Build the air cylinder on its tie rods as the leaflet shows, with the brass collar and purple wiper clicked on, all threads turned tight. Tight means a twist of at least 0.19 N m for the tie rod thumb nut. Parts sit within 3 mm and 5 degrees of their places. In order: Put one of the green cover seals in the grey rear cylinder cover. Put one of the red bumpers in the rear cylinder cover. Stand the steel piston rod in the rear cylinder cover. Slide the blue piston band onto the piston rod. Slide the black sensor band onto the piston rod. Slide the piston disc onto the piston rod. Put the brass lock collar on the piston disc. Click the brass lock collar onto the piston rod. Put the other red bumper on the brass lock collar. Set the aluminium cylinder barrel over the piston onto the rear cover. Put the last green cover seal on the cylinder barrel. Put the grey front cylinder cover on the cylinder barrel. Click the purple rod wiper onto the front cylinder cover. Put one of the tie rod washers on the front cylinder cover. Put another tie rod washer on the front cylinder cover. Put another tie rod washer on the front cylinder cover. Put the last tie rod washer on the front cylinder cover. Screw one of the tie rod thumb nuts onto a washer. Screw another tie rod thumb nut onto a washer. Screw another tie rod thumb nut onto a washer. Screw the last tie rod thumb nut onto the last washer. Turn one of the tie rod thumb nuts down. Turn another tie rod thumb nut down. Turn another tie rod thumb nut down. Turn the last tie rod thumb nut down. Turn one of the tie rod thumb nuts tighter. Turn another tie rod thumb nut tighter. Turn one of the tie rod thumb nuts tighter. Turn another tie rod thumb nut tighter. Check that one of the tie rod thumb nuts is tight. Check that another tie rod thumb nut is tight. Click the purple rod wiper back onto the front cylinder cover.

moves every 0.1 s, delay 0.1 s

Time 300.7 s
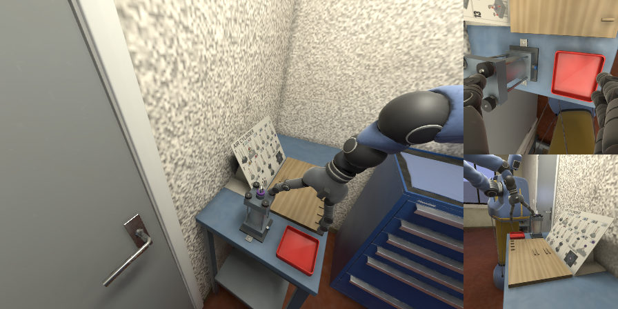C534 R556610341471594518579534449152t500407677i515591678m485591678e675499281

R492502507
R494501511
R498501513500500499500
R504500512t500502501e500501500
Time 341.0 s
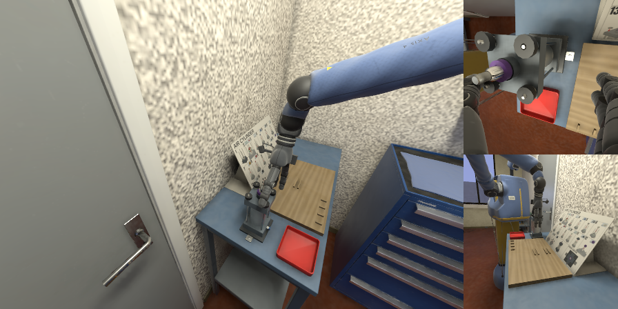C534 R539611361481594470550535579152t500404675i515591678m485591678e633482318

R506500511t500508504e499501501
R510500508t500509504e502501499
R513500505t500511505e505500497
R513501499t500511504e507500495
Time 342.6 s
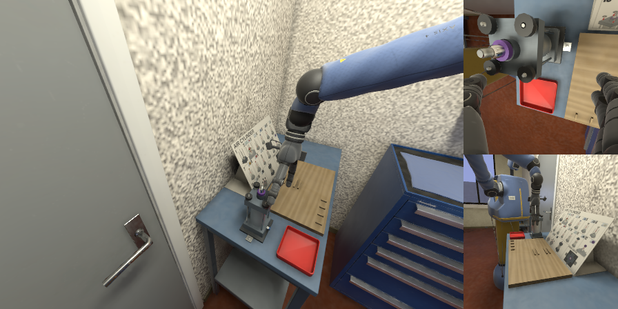C534 R546607359482594471551534579152t500409677i515591678m485591678e637479312

hold
R498498499
hold
R498499499
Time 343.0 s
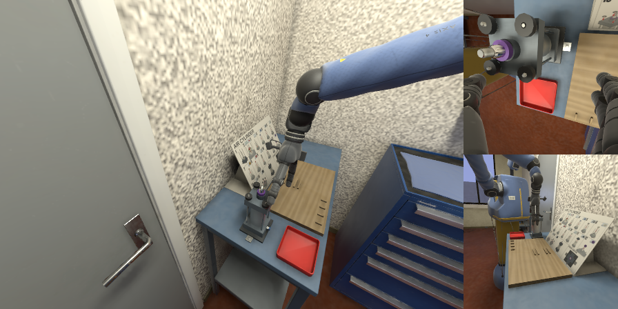C534 R546606359482594471551534579152t500408676i515591678m485591678e637479312

hold
hold
R499504500
R500508501
R500511502
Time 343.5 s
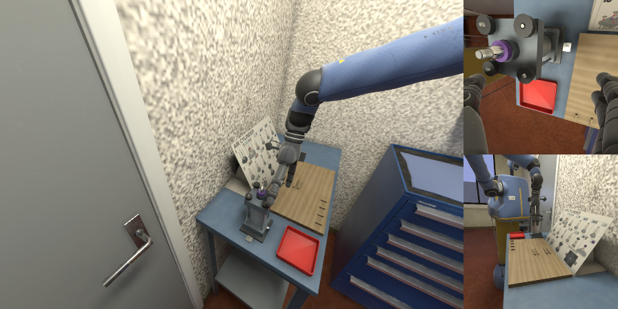C534 R546608359482594471550534579152t500408676i515591678m485591678e637480313

R498510501
R494506496
R490502493
R485501494t500503502
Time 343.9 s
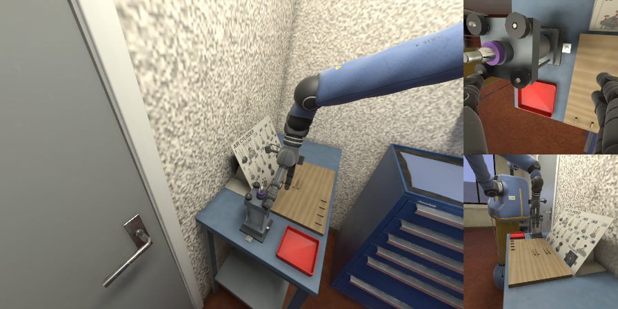C534 R544611359481594470550535579152t500405675i515591678m485591678e636482315

R484501499t500504502
R486501505
R489500510t500506503
R495500513t500507503
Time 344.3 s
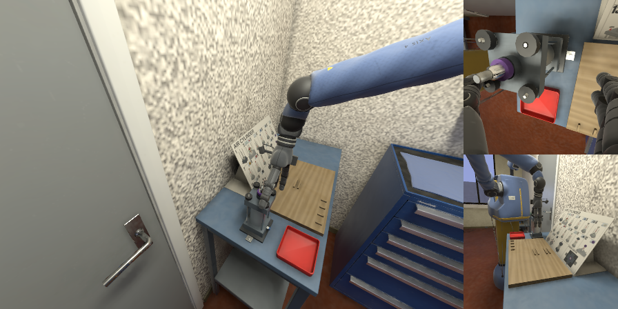C534 R539611360482594471550535579152t500405675i515591678m485591678e633482318

R501499513
R507499511t500508503e498499500
R510500508e501499498
R512500504t500510504e504500497
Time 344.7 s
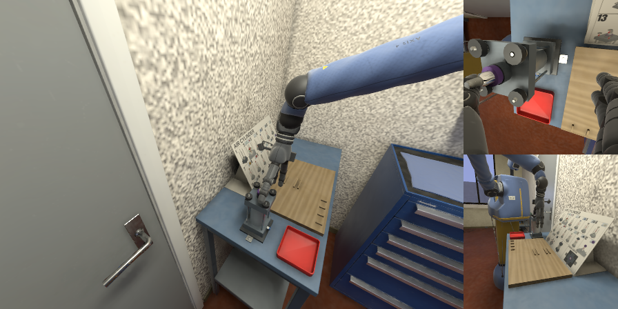C534 R541611365481594471550535579152t500404675i515591678m485591678e632482319

R513501500t500510504e507500495
R513501494e509499493
R510501488t500510504e509499492
R505501485t500510504
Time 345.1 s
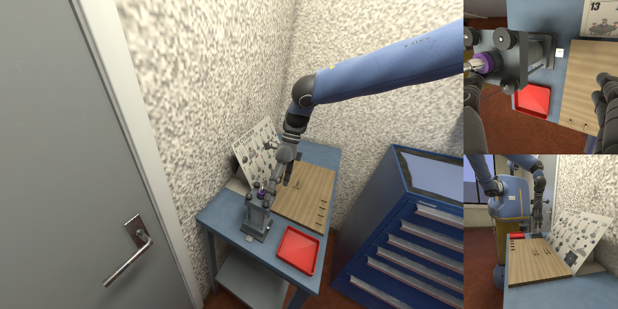C534 R546611364480593470551536578152t500407676i515591678m485591678e635482315

R500500484t500509504
R496493487
R495486490
R496488494t500502501
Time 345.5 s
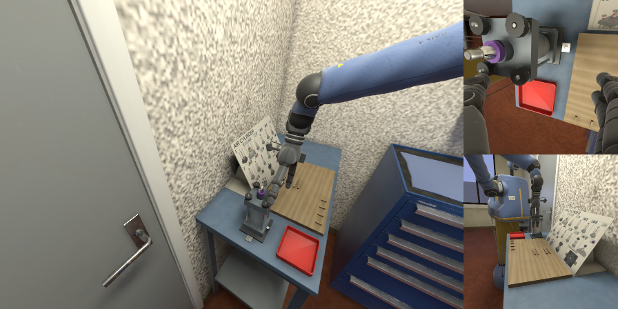C534 R546608359481594470551535579152t500415680i515591678m485591678e637480313

Rt500496498
Rt500493497
R499499500
Rt500496498
